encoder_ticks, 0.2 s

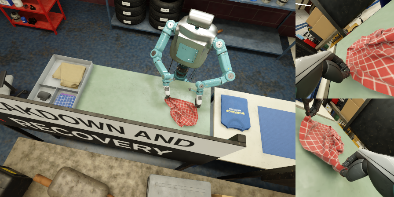R joints 54 9 -59 73 31 -57 20, 575 14 67, 6 4 -100, 84 54 7, 0, tips 15 47 121, 22 53 125, 5 50 123. L joints 53 48 -68 103 20 -84 90, 522 308 69, 5 4 -100, -81 -59 -6, 0, tips 15 -45 122, 22 -53 125, 4 -52 124. Torso joints 355. Base. Camera 1420 165 1585, -43 -18 -89, -47 88 5
2661,2151,1380,2882,2401,1404,2279,0,15,47,121,22,53,125,5,50,123,2650,2595,1276,3216,2280,1089,3076,0,15,-45,122,22,-53,125,4,-52,124,355,0,0,2048

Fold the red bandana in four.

2678,2150,1394,2926,2381,1330,2327,0,19,72,107,19,32,114,5,44,119,2671,2639,1292,3262,2330,1123,2997,0,19,-72,108,20,-33,114,5,-43,119,355,0,0,2048
